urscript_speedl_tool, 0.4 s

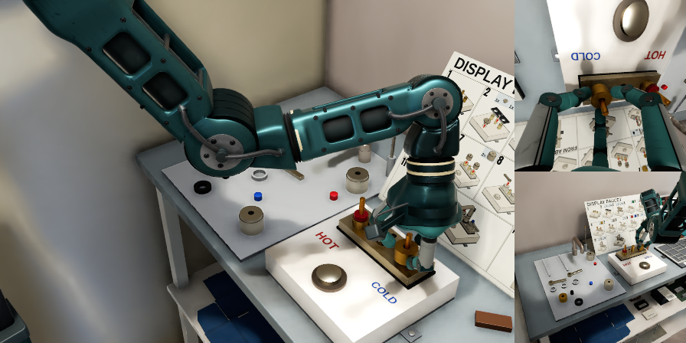R 202 599 612, -2 97 26, -7 -26 96, 34, tips 0 -24 153, 24 14 153, -22 13 152. Base. Camera 693, -2 59 80, 100 4 0

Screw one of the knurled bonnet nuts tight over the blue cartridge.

speedl(in_tool([-0.004, 0.000, 0.003, 0.00, 0.55, -2.06]), a=5)
rq_move(200)
set_thumb([0.000, -0.002, -0.001])
set_index([-0.008, -0.006, 0.000])
set_middle([0.009, -0.005, 0.000])
set_base([0.000, 0.000, 0.000])
